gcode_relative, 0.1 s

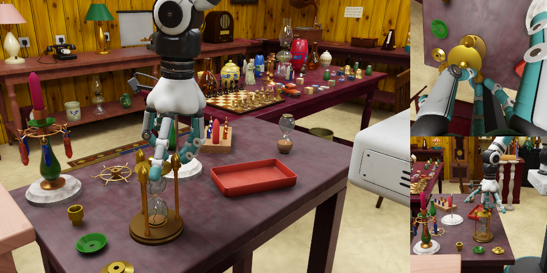R 462 290 163, 2 5 -100, -56 -83 -5, 23, tips 0 -20 146, 112 -37 129, 11 16 147, -12 16 147, -111 -36 131. Camera -24 628 433, 71 -60 -37, -65 -76 0

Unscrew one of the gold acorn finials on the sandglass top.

G91 G1 X0.0 Y0.0 Z-2.0 A0.0 B0.3 C-3.4 S23.2
